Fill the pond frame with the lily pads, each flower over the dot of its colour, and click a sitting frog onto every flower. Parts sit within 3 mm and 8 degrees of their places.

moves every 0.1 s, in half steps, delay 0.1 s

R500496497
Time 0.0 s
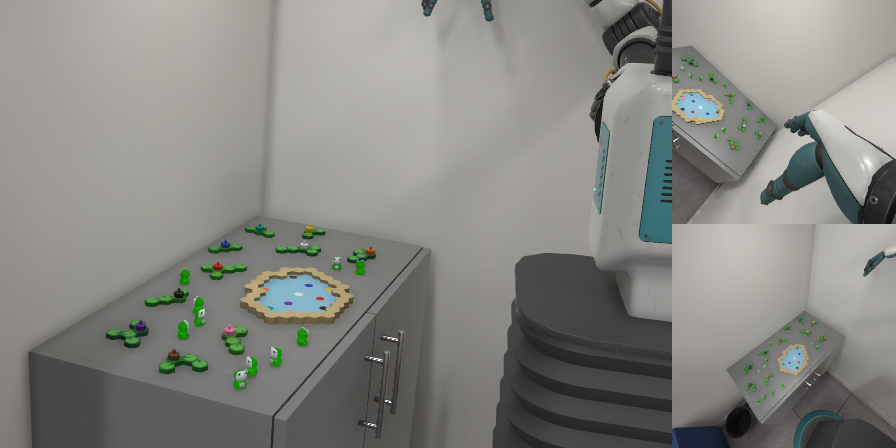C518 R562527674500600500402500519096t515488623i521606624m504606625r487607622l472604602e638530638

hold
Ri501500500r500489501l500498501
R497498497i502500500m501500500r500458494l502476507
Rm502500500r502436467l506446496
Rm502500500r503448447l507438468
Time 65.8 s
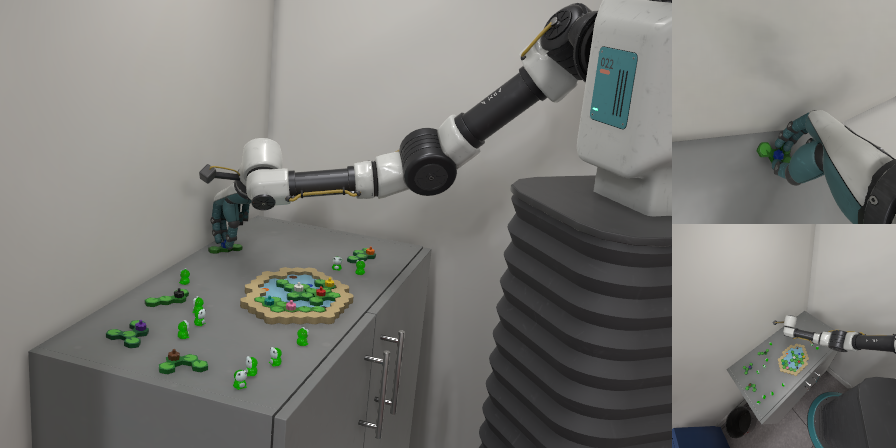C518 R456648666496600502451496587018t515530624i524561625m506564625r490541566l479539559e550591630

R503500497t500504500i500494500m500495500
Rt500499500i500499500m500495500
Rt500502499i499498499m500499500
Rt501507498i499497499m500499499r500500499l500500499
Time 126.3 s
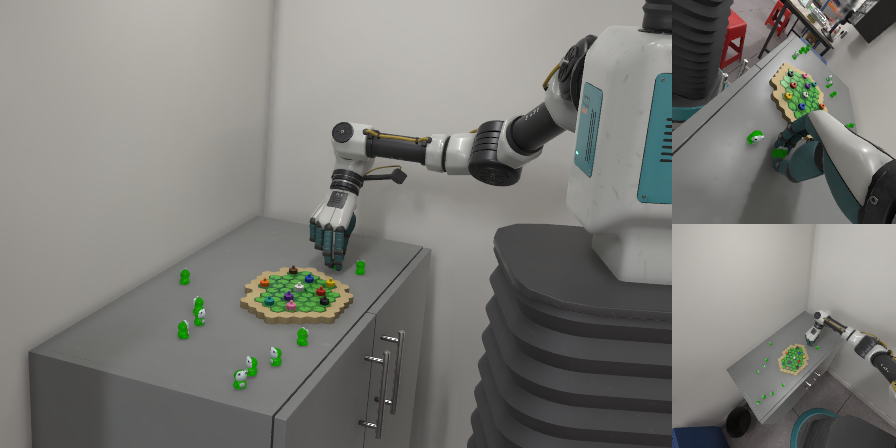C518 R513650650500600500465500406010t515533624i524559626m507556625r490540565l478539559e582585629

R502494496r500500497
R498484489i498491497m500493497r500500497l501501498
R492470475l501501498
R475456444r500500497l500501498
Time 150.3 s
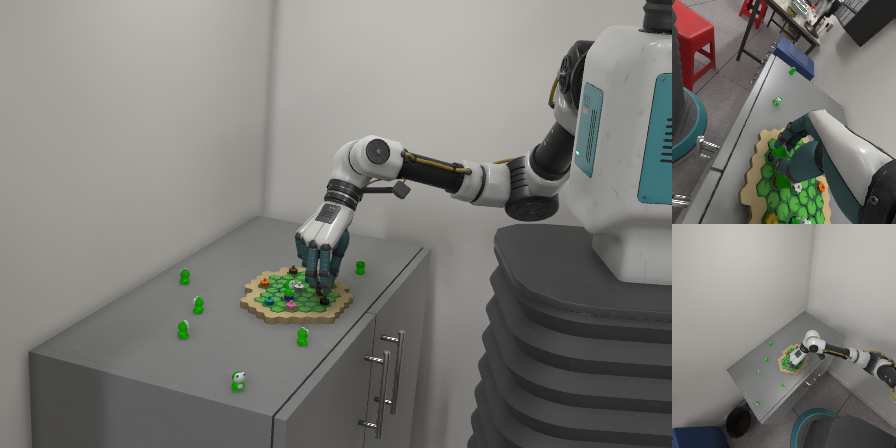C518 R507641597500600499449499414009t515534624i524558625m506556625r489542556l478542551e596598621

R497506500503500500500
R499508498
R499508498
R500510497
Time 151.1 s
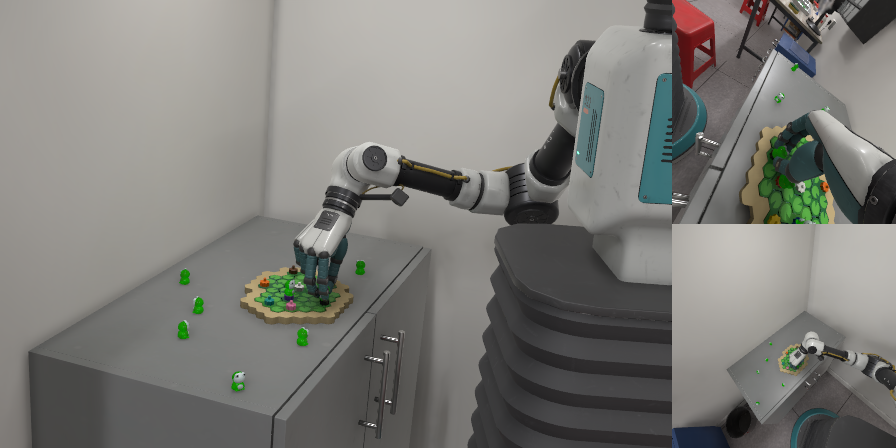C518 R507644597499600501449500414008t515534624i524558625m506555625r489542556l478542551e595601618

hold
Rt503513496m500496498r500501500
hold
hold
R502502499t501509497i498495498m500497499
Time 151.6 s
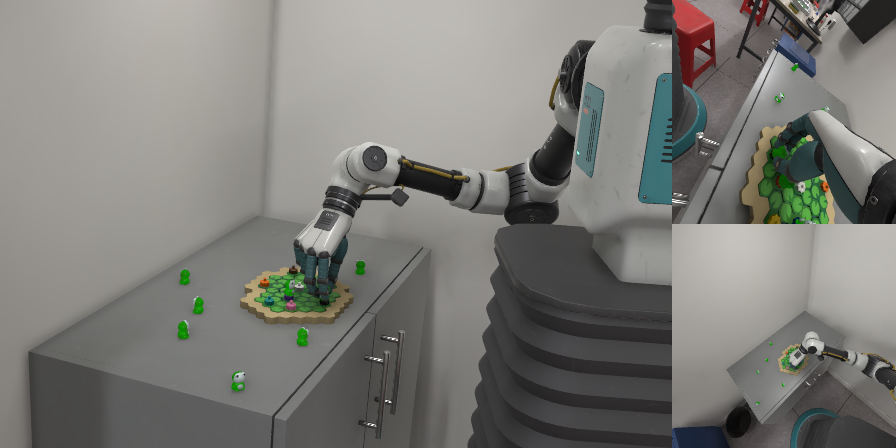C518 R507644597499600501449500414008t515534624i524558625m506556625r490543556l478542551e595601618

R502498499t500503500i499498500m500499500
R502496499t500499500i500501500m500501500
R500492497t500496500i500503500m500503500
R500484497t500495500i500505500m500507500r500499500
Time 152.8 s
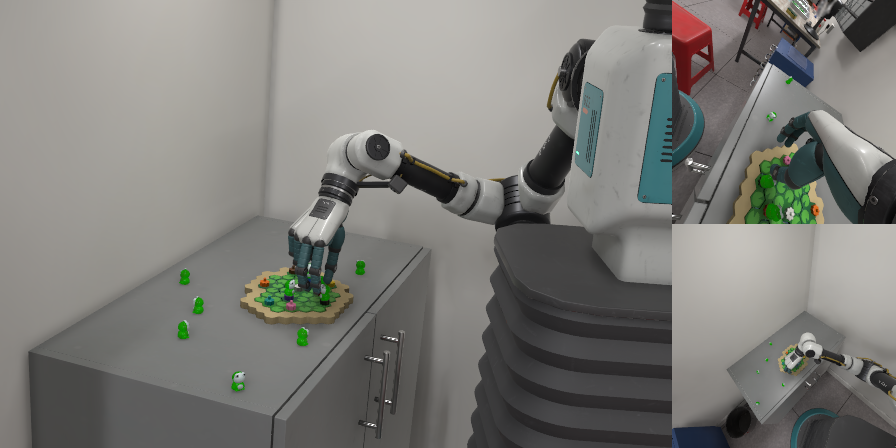C518 R504636584500600500449500414035t515522624i524572625m506572625r490540565l478539558e591605611

R474526388l501500501
R483530414
R488526444
R495514476
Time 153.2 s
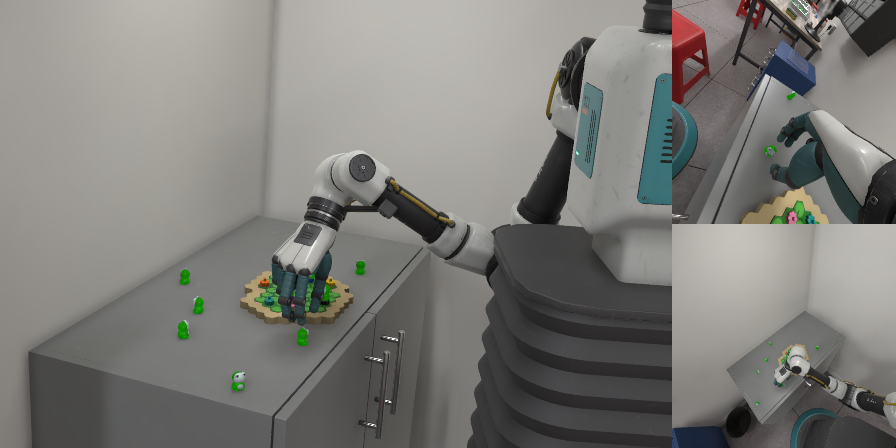C518 R499641565500600500449500414035t515522624i524572625m506572625r490540566l479539559e583618580

hold
hold
hold
hold
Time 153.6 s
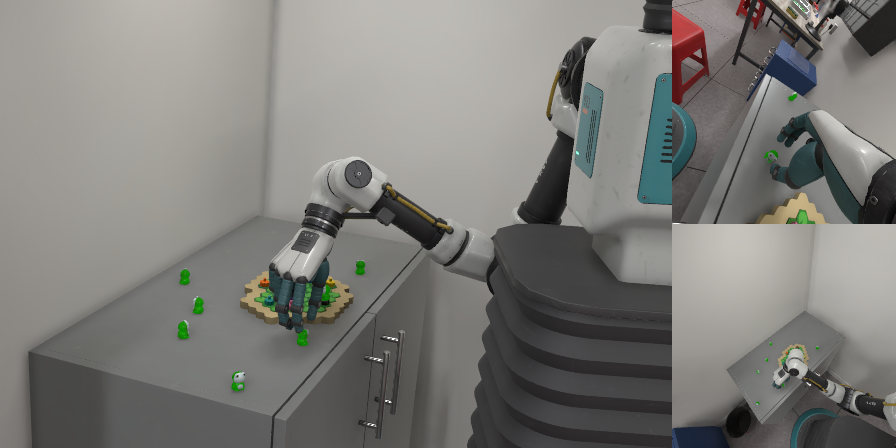C518 R498642563500600500449500414035t515522624i524572625m506572625r490540566l479539559e582619575

R503510497t500505500i499496500m500496500
R502520499
R502528499i500496500m500496500
R502526499t500504500i500496500m500496500
R502520499t500504500i500496500m500496500
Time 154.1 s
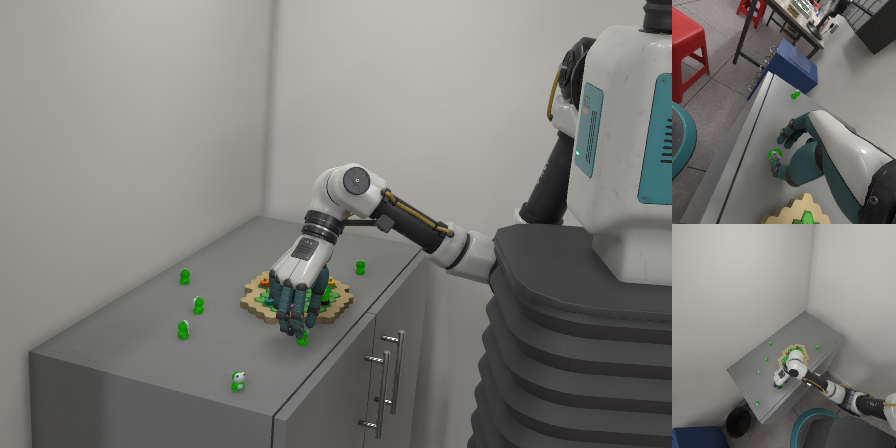C518 R498646563500600500449500414027t515527624i523568625m506568625r490540566l479539559e583619575

R500512497t500504500i500496500m500496500
Rt500504500i500496500m500496500
Rt500504500i500496500m500496500
Rt500504500i500495500m500496500
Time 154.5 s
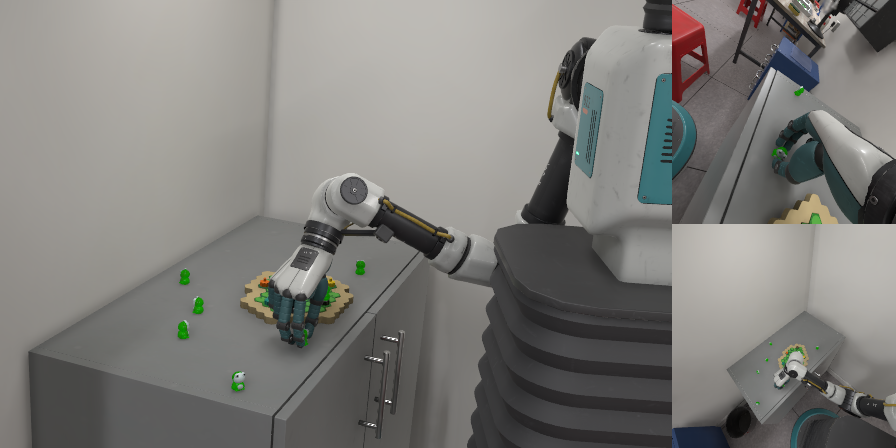C518 R498649563500600500449500414018t515531624i524563625m506563625r490540566l479539559e584620574

Rt500504500i500495500m500496500
Rt500499500i500500499m500496500
Ri500501500m500495501
Rt500502500i500498500m500500499
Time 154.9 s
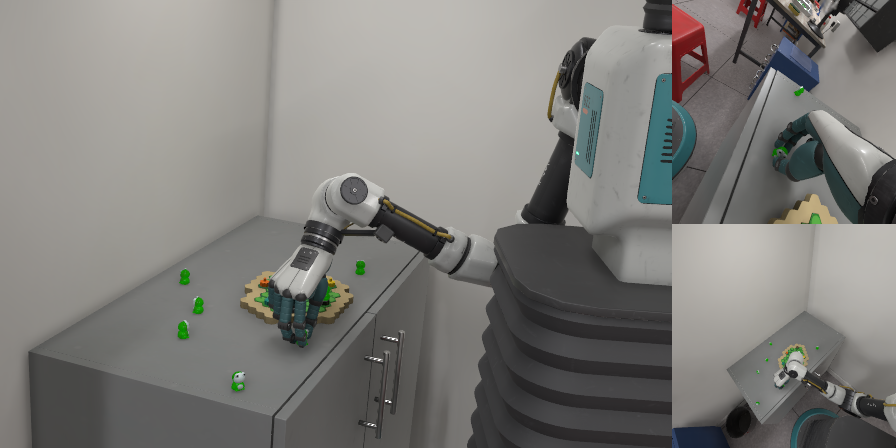C518 R498649563500600500449500414012t515533625i524560626m506559625r490540566l479539559e584620574

R501496502t500509498i499495500m500499499
R500486506t501512497i499494499m500499498r500500497l500500497
R497474518t501509497
R490460546t501509498i499494498m500496499r500500497
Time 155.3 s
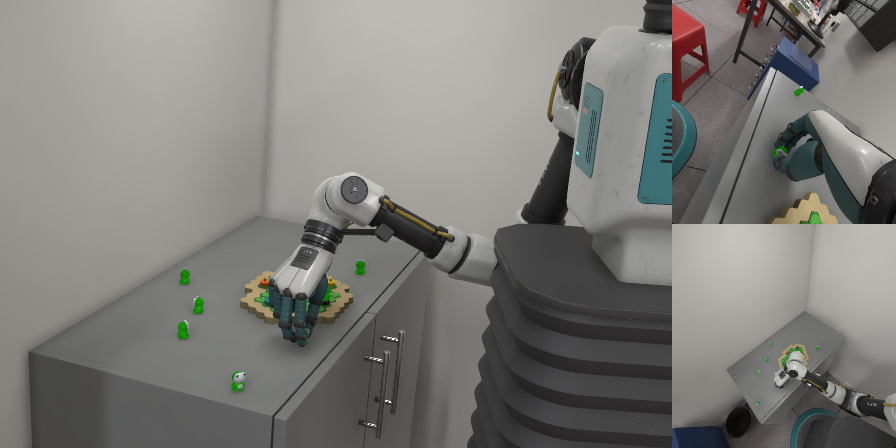C518 R499649564500600501449500414010t515534625i524560626m506559625r490540565l479539559e584619575

R484452575t501510497m499495498r500500497l501501498
R478460596i499493497l501501498
R479474601r500500497l501501498
R483490578t502511497m500496498r500501497l500500498
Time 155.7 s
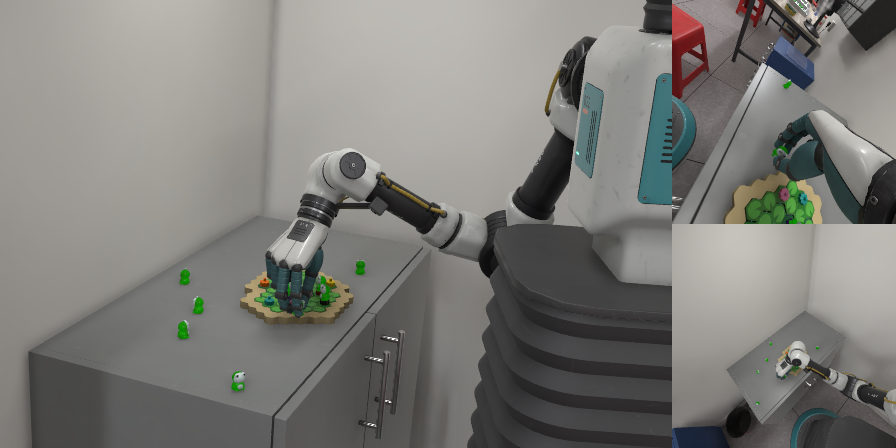C518 R495641577500600501449500414009t515535624i524559626m506558625r490540561l479540555e581614592

R488498550l500500498
R496502520r500501497l500500498
R500500506500500500500t501511496l500501498
Rt501512496i498493498r500501498
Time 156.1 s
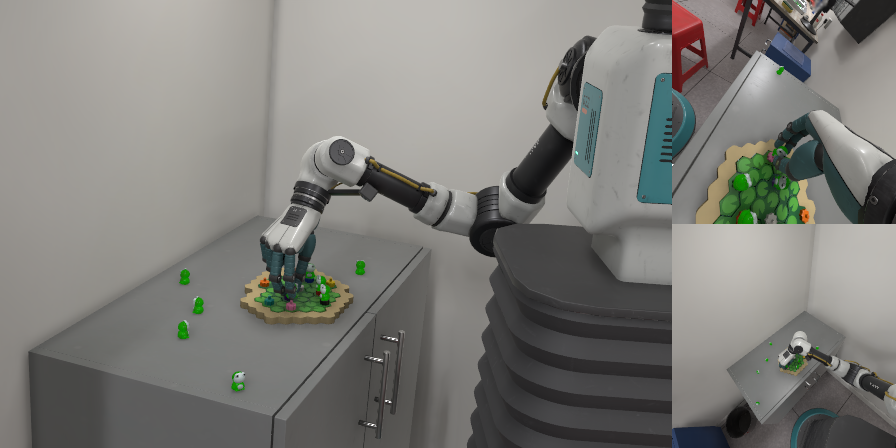C518 R493641589500600500449500414009t515535624i524559625m506558625r490541558l479540553e579609602

Rl500501499
Rm500495498r500501499
Ri498492497r500501499
hold
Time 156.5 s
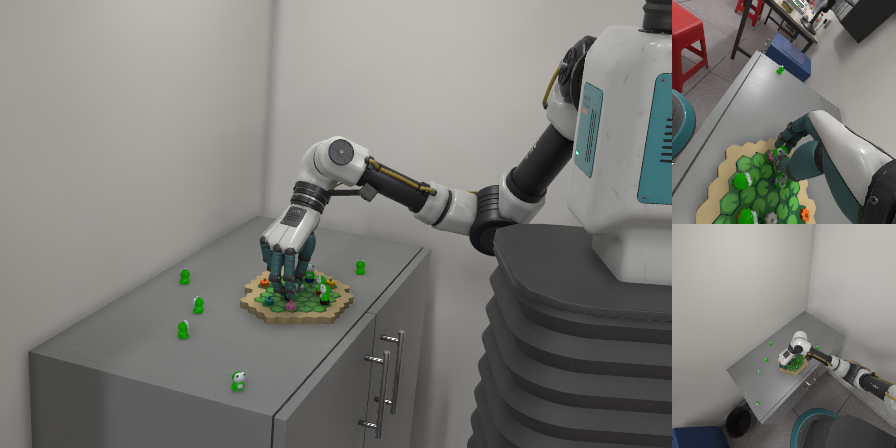C518 R493641589500600500449500414009t515535624i524560626m506558625r490542556l478542551e579608602

Rt502513496i499491497
hold
hold
Rm500494497
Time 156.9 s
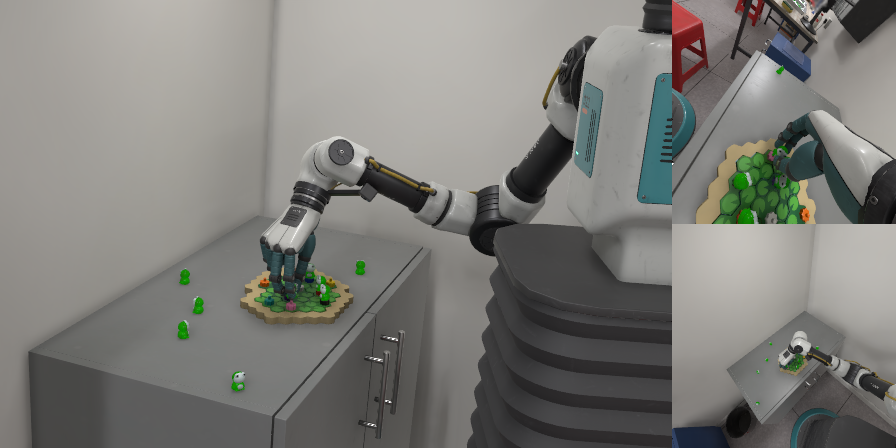C518 R493641589500600500449500414009t515535624i524559625m506558625r490543556l478542551e579609602

R502500499
R502504499
R503508497
R503510497
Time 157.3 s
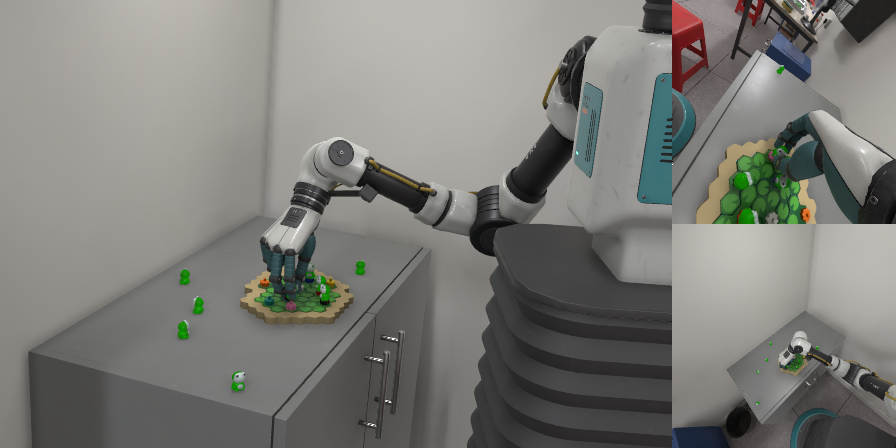C518 R493641589500600500449500414009t515535624i525559625m506558625r490543556l478542551e579609602

R502510499
R502510499
R502506499
R502504499
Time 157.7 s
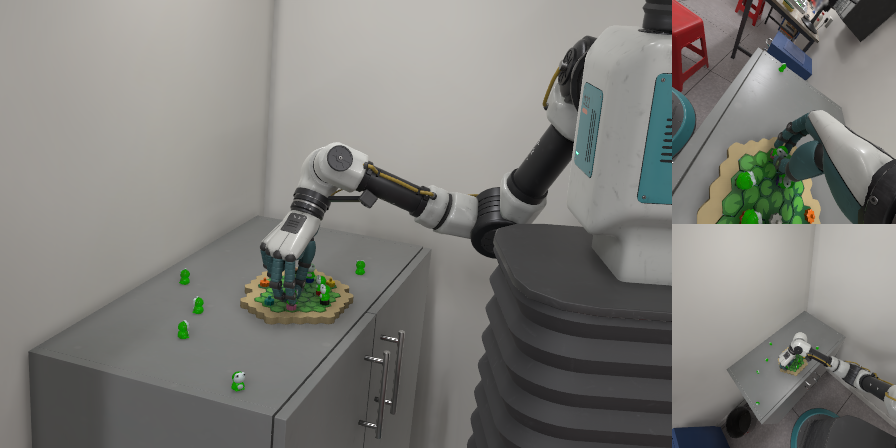C518 R493644589500600500449500414009t515535624i525559625m506558625r490543556l478542551e580609602

hold
hold
R502500499t501507498i499496499m500497499
R502496499t500501500i500500501m500500501
R502494499t500498500i500502500m500502500
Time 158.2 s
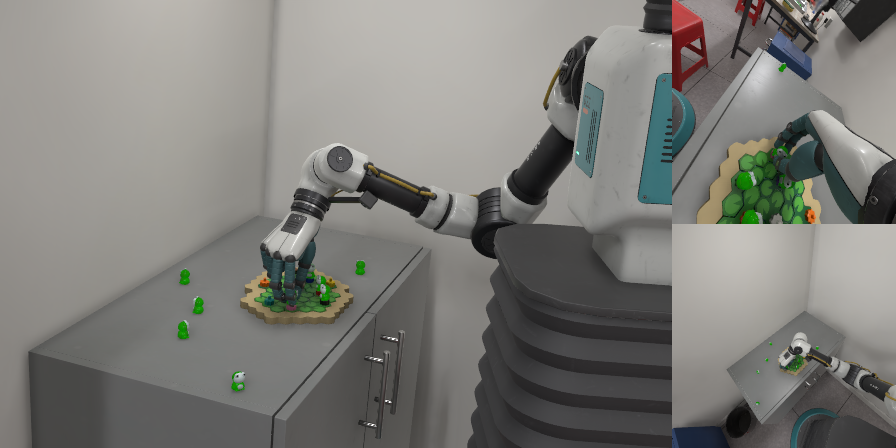C518 R493644589500600500449500414009t515534624i525559626m506558625r490543556l478542551e580609601

R502490499t500496500i500504500m500504500
R502482499t500490499i500511499m500511499r500499502l500499501
R500474497t500488499i499512499m500513500r500497503l500500503
R496464495t500492500i499508500m500509501r500498506l500499503
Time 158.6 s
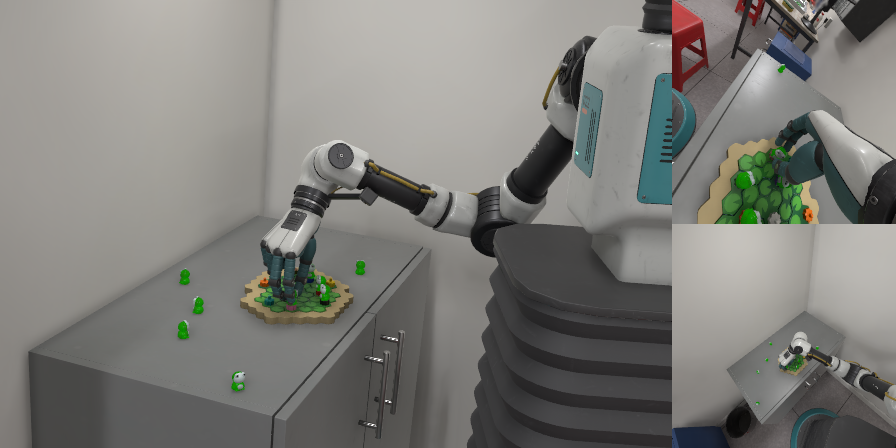C518 R493642589500600500449500414023t515528624i525566625m506565625r490542557l478541552e580609602

R488458489r500499504l501498506
R466466476r500500503
R443482459r500500502l500500503
R419494443r500500502l500500502
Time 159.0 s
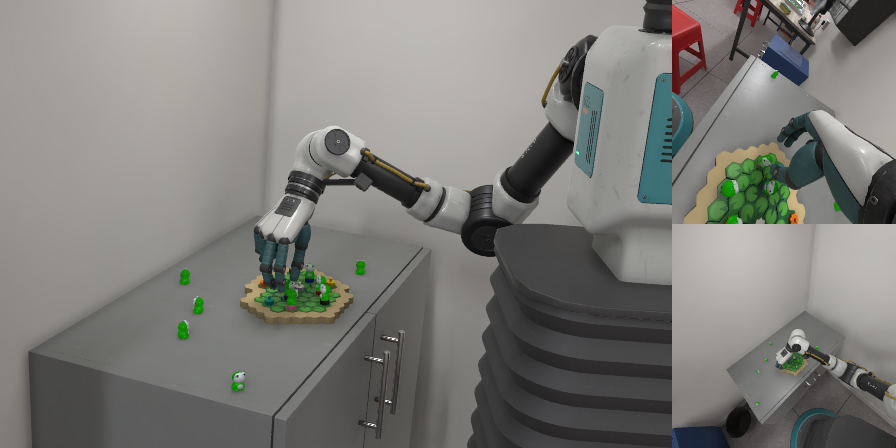C518 R488636587500600500449500414035t515522624i524572626m507572626r490540562l479539558e575608601

R404496433r500500502
R397496428r500500502
R397498428r500500502
R402512434
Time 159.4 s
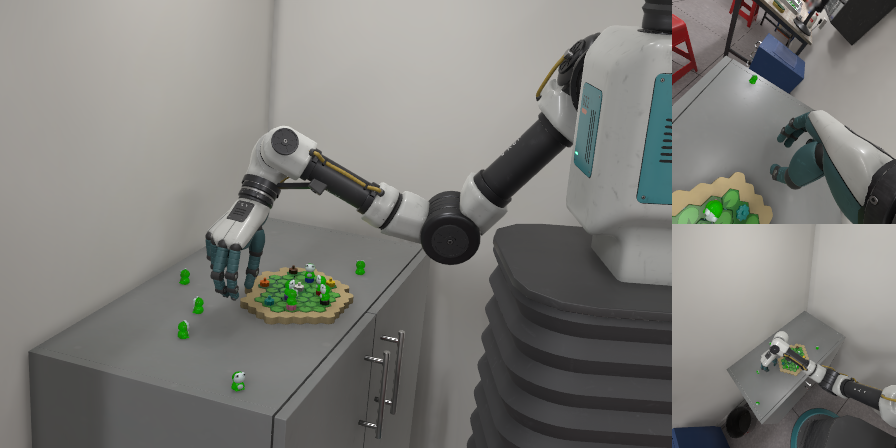C518 R469636574501600500449500414035t515522624i524572626m507572626r490540564l478539559e556606582

R413524440
R435528453
R458524470
R481514487500500503500
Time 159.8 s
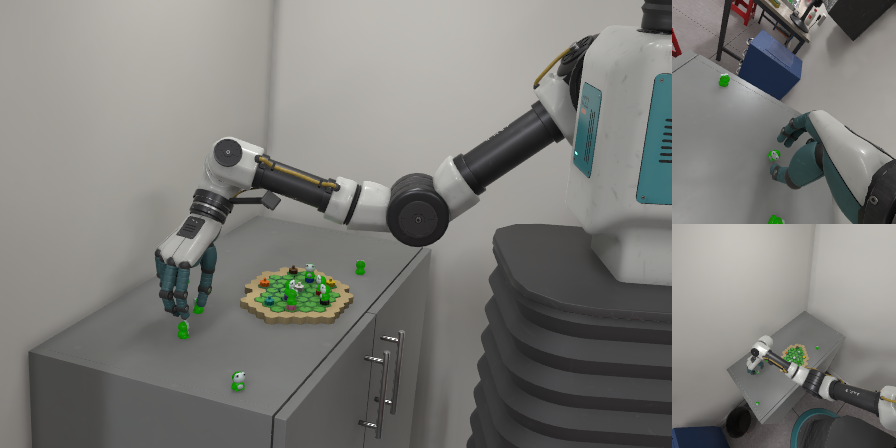C518 R453640563501600500449500414035t515522624i524572626m507572626r490540565l478539559e540596569

hold
hold
hold
hold
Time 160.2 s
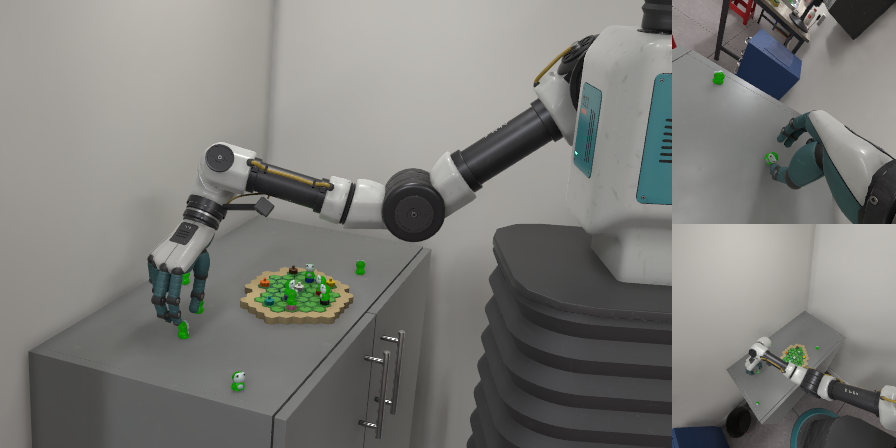C518 R451642562500600500449500414035t515522624i524572626m507572626r490540565l478539559e538594568

R501510502t500505500i500494500m500494500
R503522503503500500500
R503530503t500505500i500494500m500494500
R503528500t500504500i500494500m500494500
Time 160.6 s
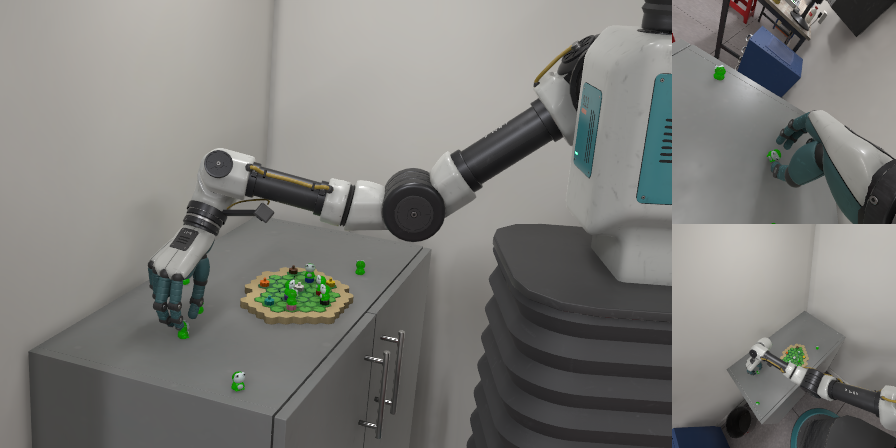C518 R451645562500600501449501414026t515526624i524567626m506567626r490540565l478539559e538594568

R502520499t500504500i500494500m500494500
R502510499t500504500i500494500m500494500
Rt500504500i500494500m500494500
Rt500504500i500494500m500494500
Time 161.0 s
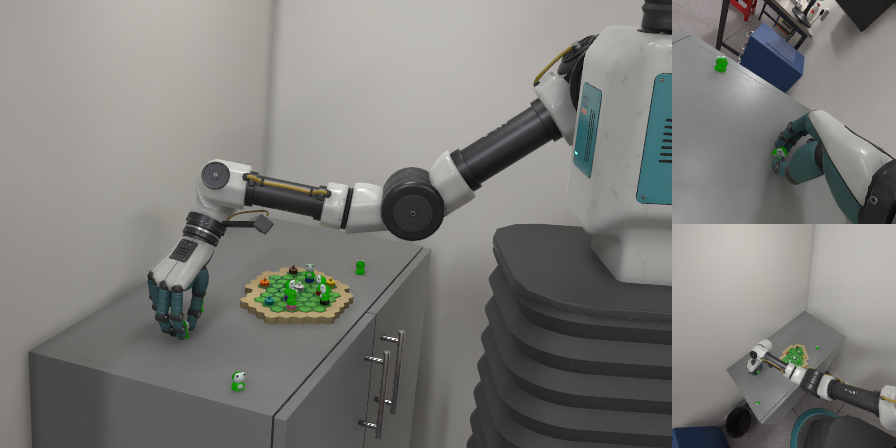C518 R451649563500600501449501414015t515530624i524560626m506560626r490540565l478539559e538593568

Rt500502500i500493499m500494499
Rt500504499i499497499m500498499
Rt501510497i499497498m499497497r500500499l500500499
Rt502516495i498495498m499495497r500500497l501500497
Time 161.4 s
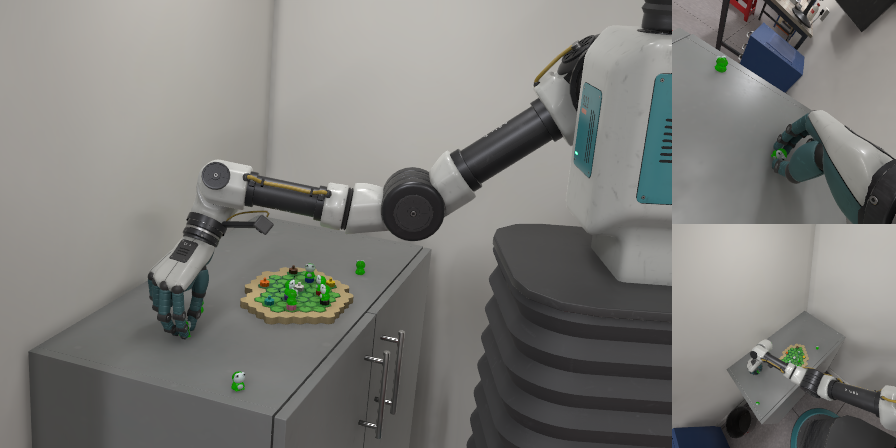C518 R451649563500600501449501414011t515530625i524556626m507556626r490540565l478539559e538593568

Ri499493497m499494497
Rt501514496i498492497m500493497r500500497
R510484505500498500500i498491497r500500497l501500498
R520472514500494500500l500500498
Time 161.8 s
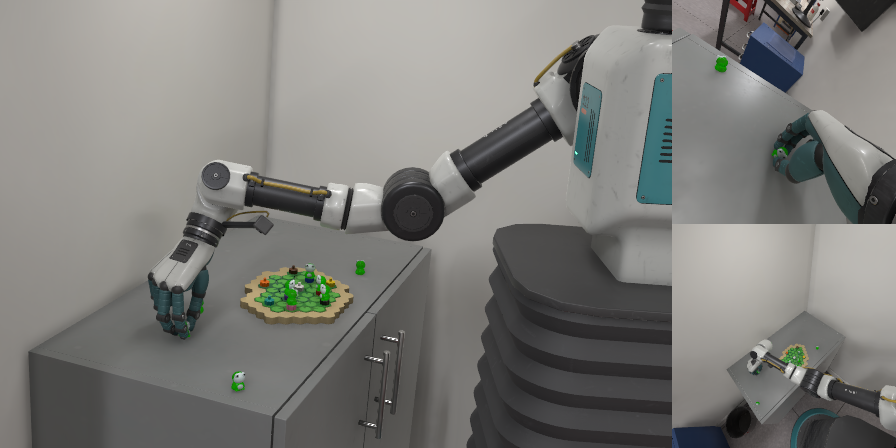C518 R451649563500600501449501414009t515533624i524557626m506556625r490540562l479539556e538594568

R544456538500488500500r500500497l500500498
R567450561500480500500r500500497l500500498
R587460581500474500500
R596476589500470500500r499501498l500501498
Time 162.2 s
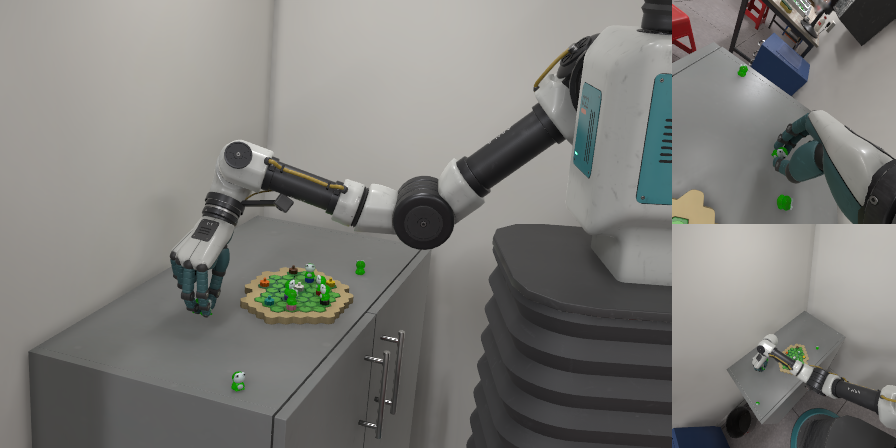C518 R461641572499600501458501409009t515533624i524557626m506556625r491540559l479539553e544598574

R599490589499470498500
R592494584499472498500
R571500563499478498500r500501499l500501499
R547502541500484497500
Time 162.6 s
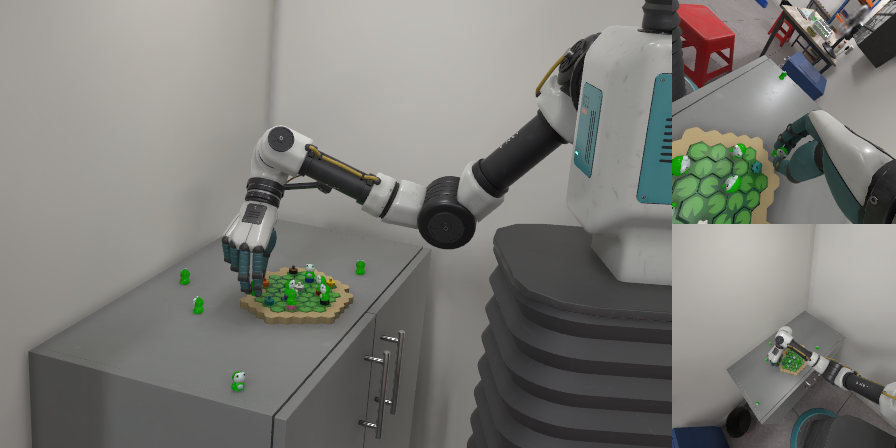C518 R479640589499600500476500403009t515533624i524557626m506556625r490541557l479540552e556603591

R523502517
Rr500502499l500501499
R502498499500500500500
R502496499
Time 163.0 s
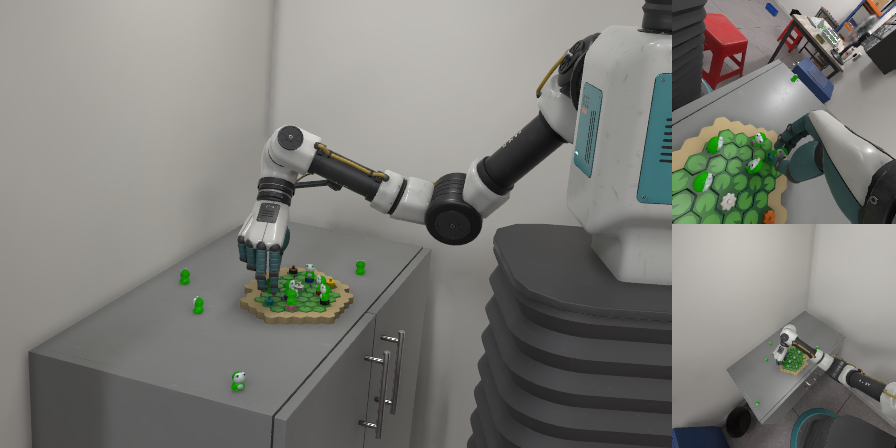C518 R483641593500600500481500402009t515533624i524557626m506556625r490542556l478542551e560603597

hold
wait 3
R500500497
R500502497
R500506497
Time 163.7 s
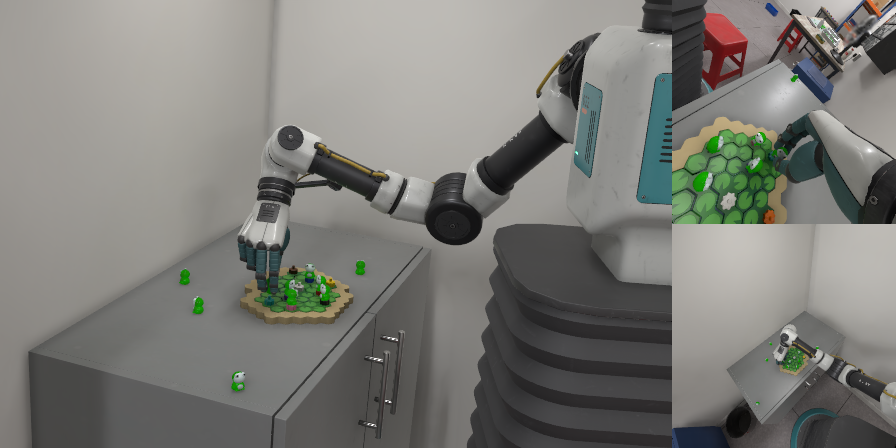C518 R483641593500600500481500402009t515533624i524557626m506556625r490543556l478542551e560603597

R502508499
R503508497
R503508497
R503510497
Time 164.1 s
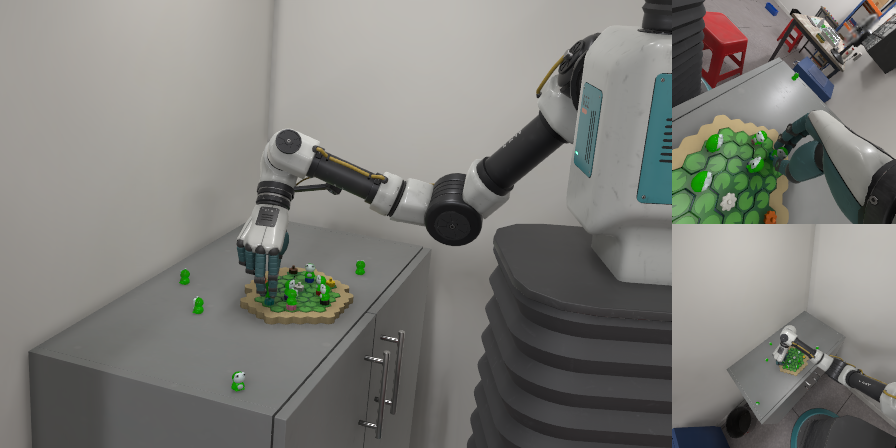C518 R483643593500600500481500402009t515533624i524557626m506556625r490543556l478542551e560603596

hold
hold
hold
R502500499t501508498i499495499m500497499
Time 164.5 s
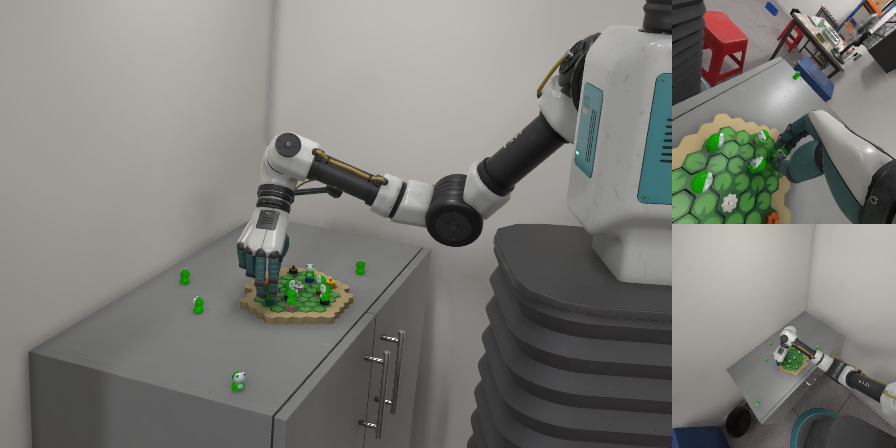C518 R483644593500600500481500402009t515533624i524556626m506556625r490543556l478542551e560603596

R502496499t500501500i500499500m500499500
R502494499t500498500i500502500m500502500
R502490499t500496500i500504500m500504500
R502482499t500491500i500512500m500512500r500499502l500499501
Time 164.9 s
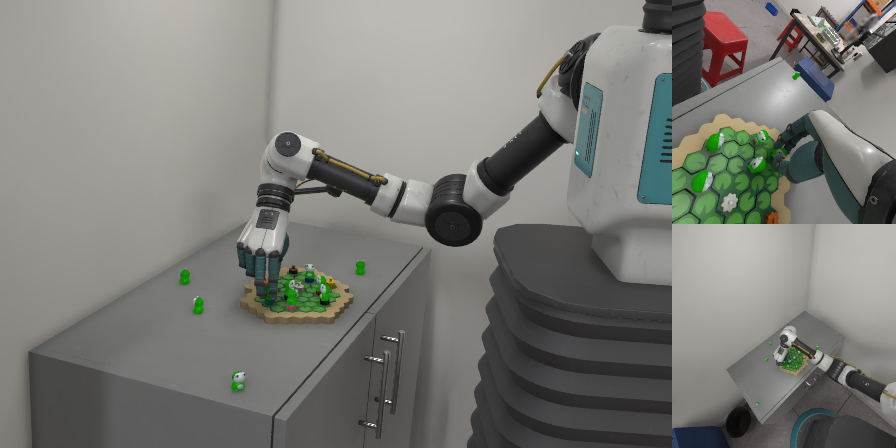C518 R483644593500600500481500402012t515531625i524558626m506557625r490543556l478542551e560603596

R500472497t500488500i500516499m500516500r500498504l500498504
R490464495500506500500t500493500i500511499m500512500r500499503l501497504
R472464492500516500500t500498500i500504500m500505500r500499506l501499505
R440474486501532502500r500499505
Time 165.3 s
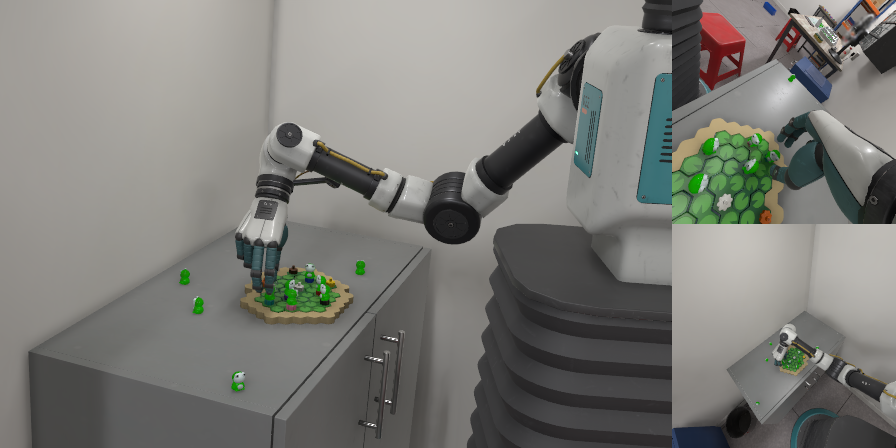C518 R482638592500600500479500402037t515521625i524572625m506572625r490541559l478539554e559602597

R411488480501546502500r500500504l500500502
R392506477500554500500r500500502l500500502
R394516479500554500500r500500502
R418522482501544502500l500500502
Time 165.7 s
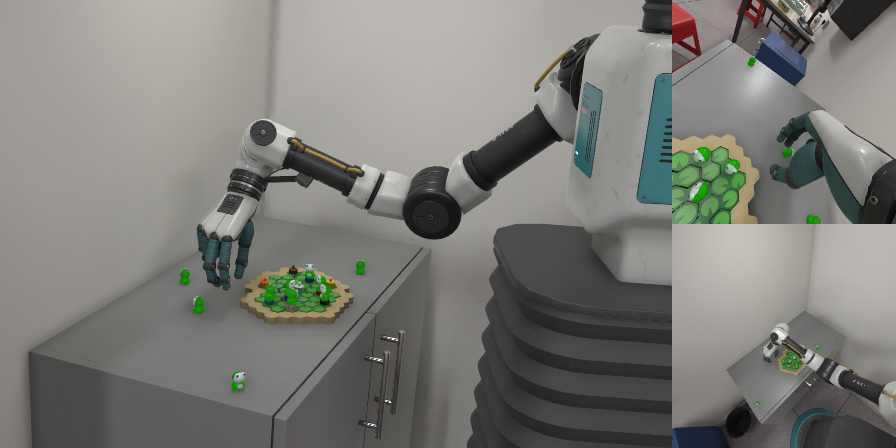C518 R464638589501600500449500414035t515522625i524572626m506572625r490541564l478539558e550599590

R447522488503530503500
R476514494r500500501
R495504497501506502500l501500501
hold
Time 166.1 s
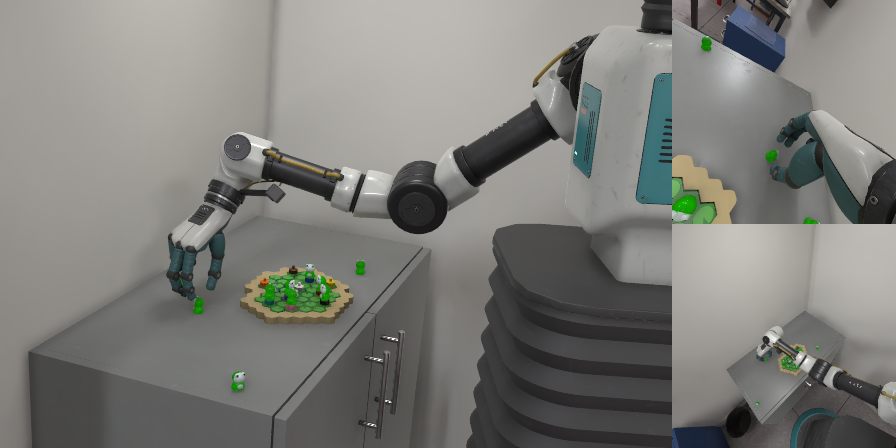C518 R454642587500600500435501424035t515522625i524572626m506572625r490541566l478539559e543595583

hold
R502496499
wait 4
R503494500
hold
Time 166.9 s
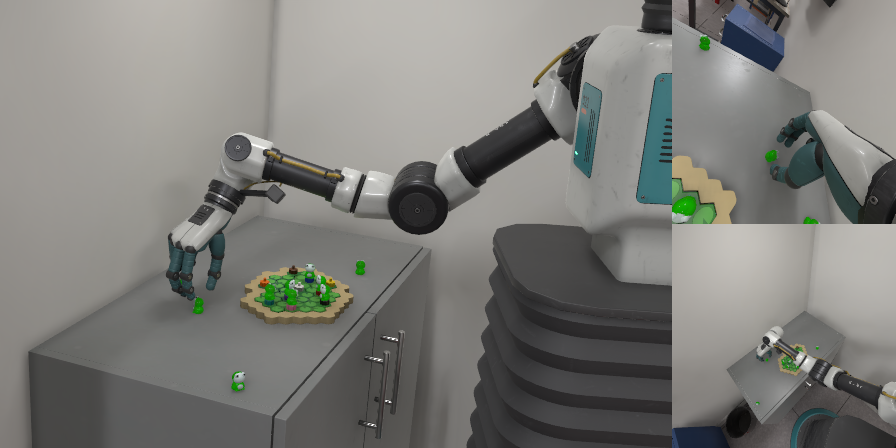C518 R454642587500600501434501425035t515522625i524572626m506572625r490541566l479539560e543595583

hold
hold
hold
R503496497
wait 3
R502510496498500501500t500506500i500493500m500495500
R502522496
R502530496t500506500i500492500m500495500
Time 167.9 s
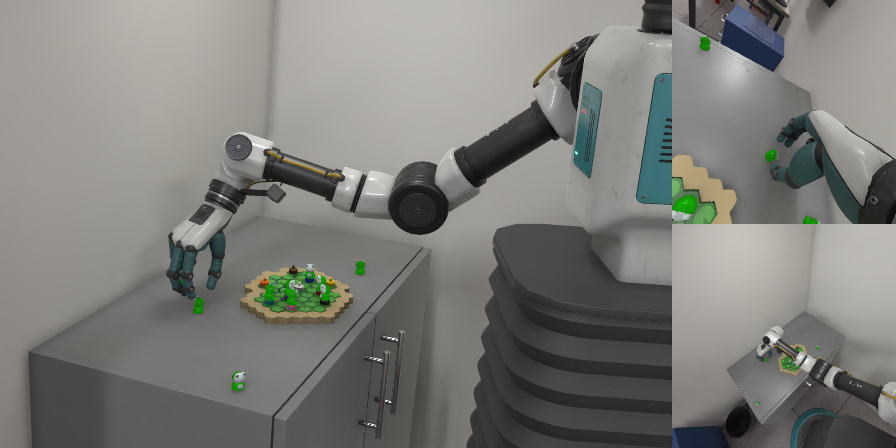C518 R454642587500600500434500425033t515523625i524570626m506571625r490541566l479539560e543595583

R500528497t500505500i499492499m500495500
R500520497t500505500i500493499m500495500
R503510497t500505500i500493500m500495500
R503502497t500505500i500495500m500495500
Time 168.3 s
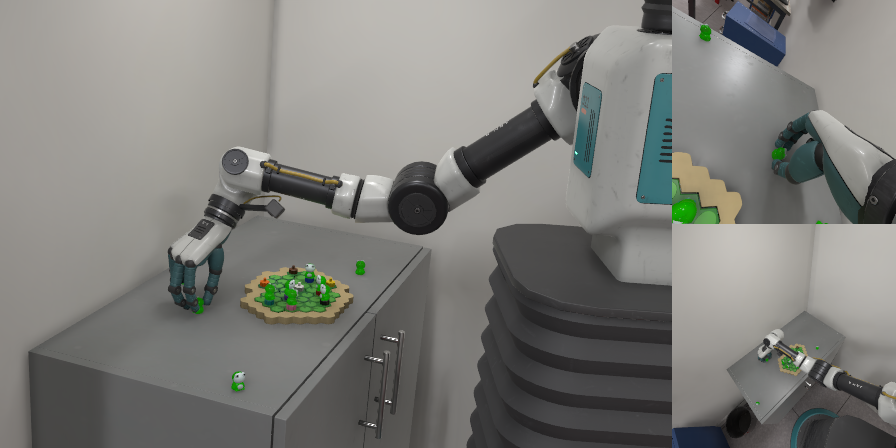C518 R454649587500600500434500425017t515530625i524560625m506564625r490541566l479539560e542595582

Rt500505500i500495500m500495500
Rt500501500i500498500m500495500
R502496499t501505498i499497499m500498499
Rt501511496i498495498m500497498r500500498l500500498
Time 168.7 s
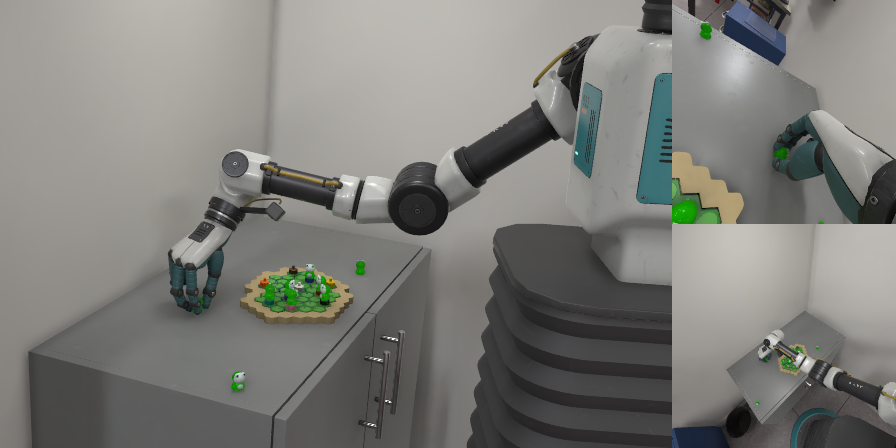C518 R454649587500600500434500425011t515532625i525556626m506560626r490541566l479539560e543595582

Rt501513496i498495498r500500497
Rm500496498l501500497
R503494497i499494498r500500497
R507486502500502500500r500500497l501500498
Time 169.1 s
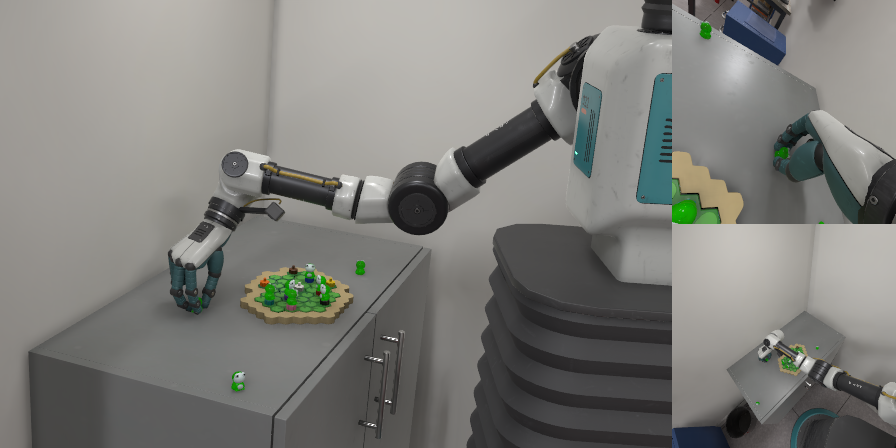C518 R454649587500600500434500425009t515534624i524556626m506560625r490541564l479539558e543595582

R517476507500506500500m499495498l500500498
R538464520500512500500r500500497l500500498
R562456531500520500500t502512496i498493497m500494497l500500498
R585458545500528500500m500494497r500500497l500501498
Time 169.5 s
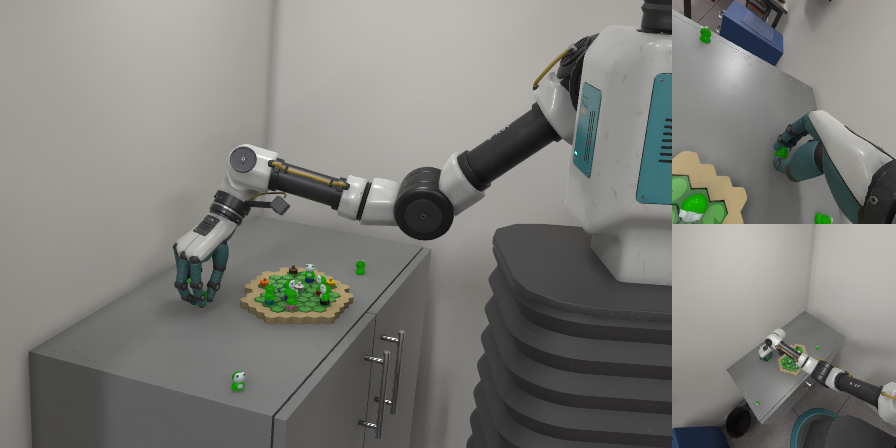C518 R457646589500600500431500427009t515534624i524556626m506560625r491540561l479539555e547599585

R597470553500534500500t502514496i498492497m500493497l500501498
R605486557499536498500r499501498l500501498
R605494557499538498500
R601498555499536498500r500501499l500501499
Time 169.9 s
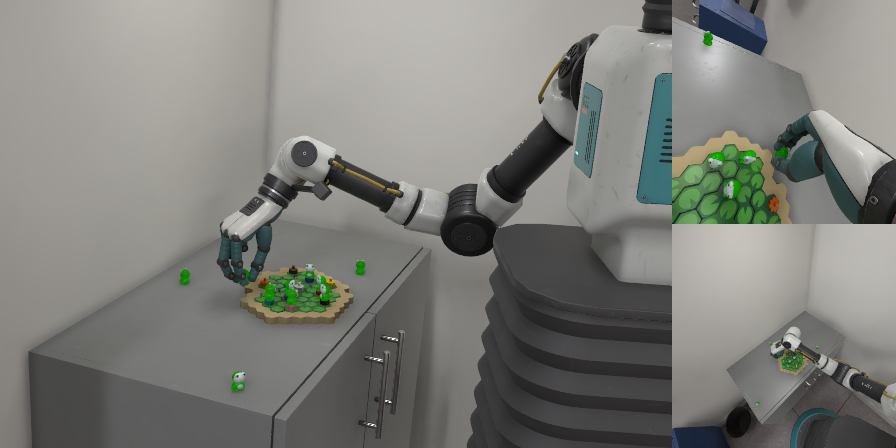C518 R475640599499600500417499444009t515534624i524555626m506560625r490541558l479540552e570607598

R593498549500532500500
R569500533500524500500r500501499l500501499
R544502520499516498500
R519502510
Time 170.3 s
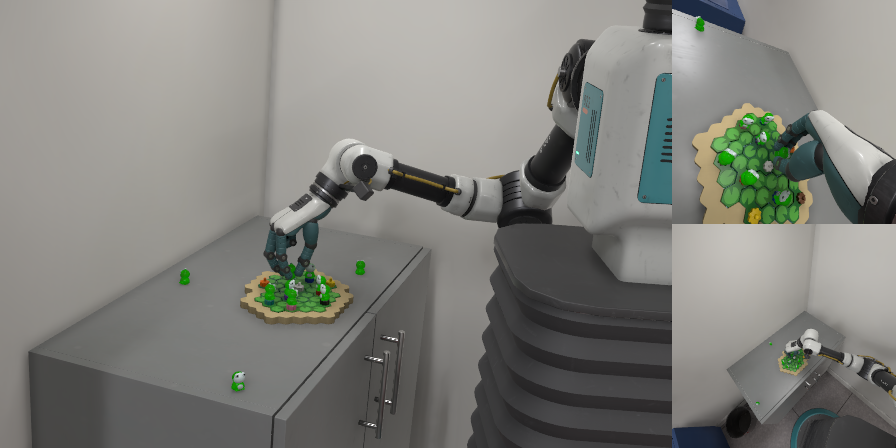C518 R493640609499600500407499464008t515534624i524556626m506560625r490542557l478542551e594603615

Rr499501499
hold
hold
hold
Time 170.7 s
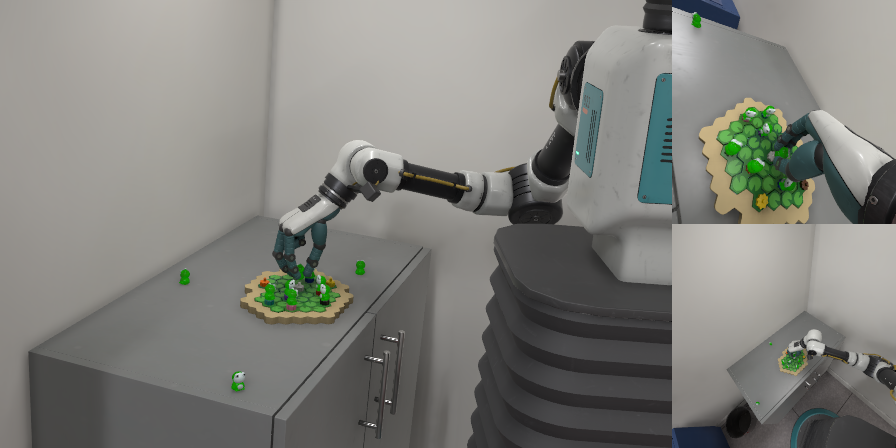C518 R496641611500600499406500467008t515534624i524556626m506560625r490542556l478542551e597600618

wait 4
R500498497
hold
R499498498
R499498498
hold
